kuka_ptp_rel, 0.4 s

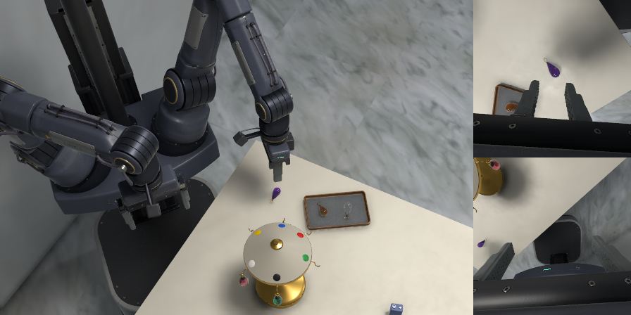R joints -33 34 8 70 -20 90 43, 445 15 299, 0 0 -100, 0 -100 0, 110. L joints 11 2 -12 127 -17 40 69, 321 325 100, 11 -9 -99, -98 14 -12, 36. Torso joints 471. Camera 1185 19 1424, -58 14 -81, 36 93 -10

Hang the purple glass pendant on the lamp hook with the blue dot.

L: PTP_REL {A1 1.01, A2 2.21, A3 -2.52, A4 -0.22, A5 4.13, A6 -1.98, A7 21.87}
